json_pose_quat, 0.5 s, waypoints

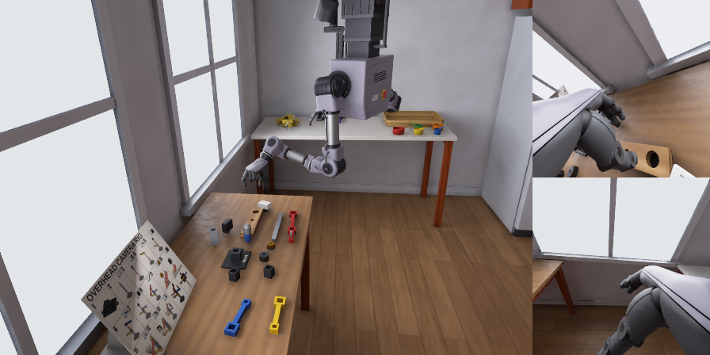R 460 -351 298, -8 46 -88, 98 17 0, 96, tips 15 -12 123, 26 105 124, 5 106 125, -11 40 66, -27 38 60. L 363 388 170, -2 13 -99, -41 -91 -11, 55, tips 15 -11 124, 24 -81 126, 5 -82 125, -11 -40 66, -27 -38 60. Base. Camera -807 1608 897, 61 -69 -38, -76 -65 -5
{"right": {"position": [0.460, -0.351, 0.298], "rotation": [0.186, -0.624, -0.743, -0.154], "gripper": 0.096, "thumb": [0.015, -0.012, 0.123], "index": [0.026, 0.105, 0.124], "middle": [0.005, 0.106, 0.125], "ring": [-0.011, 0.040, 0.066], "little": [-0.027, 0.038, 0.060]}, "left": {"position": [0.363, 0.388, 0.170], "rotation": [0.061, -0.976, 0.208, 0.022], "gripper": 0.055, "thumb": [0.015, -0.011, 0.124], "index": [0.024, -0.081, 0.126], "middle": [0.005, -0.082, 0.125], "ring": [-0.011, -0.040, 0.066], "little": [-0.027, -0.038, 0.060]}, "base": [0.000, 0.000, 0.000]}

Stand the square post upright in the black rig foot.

{"right": {"rotation": [0.185, -0.630, -0.738, -0.156], "little": [-0.027, 0.038, 0.059]}, "left": {"position": [0.271, 0.395, 0.113], "rotation": [0.088, -0.922, 0.361, 0.113], "gripper": 0.041, "thumb": [0.015, -0.019, 0.124], "index": [0.023, -0.075, 0.125], "middle": [0.005, -0.075, 0.125], "little": [-0.027, -0.038, 0.059]}}
